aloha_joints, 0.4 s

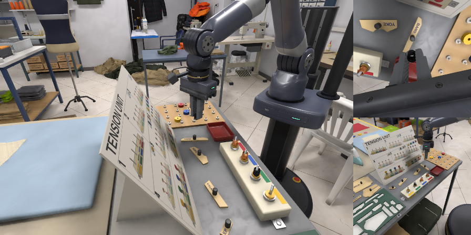R joints 16 44 71 0 66 -10, 562 -143 108, -1 0 -100, -10 -100 0, 15. Torso joints 520. Base. Camera 1023 185 419, -64 -58 -50, -66 75 -2
[0.276, 0.760, 1.240, -0.004, 1.147, -0.176, 0.13, 0.520, 0.000, 0.000, 0.000]

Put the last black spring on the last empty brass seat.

[0.087, 0.784, 1.162, 0.000, 1.198, 0.208, 0.08, 0.520, 0.000, 0.000, 0.000]
